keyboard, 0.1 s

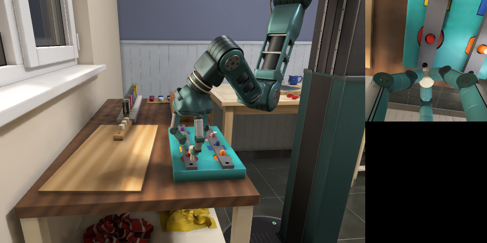R 26 259 590, 0 100 0, 97 0 -24, 13, tips 0 -12 151, 12 7 152, -16 9 151. Base. Camera 1154, 0 31 95, 100 -1 0

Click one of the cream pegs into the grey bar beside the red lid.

> f1 z29
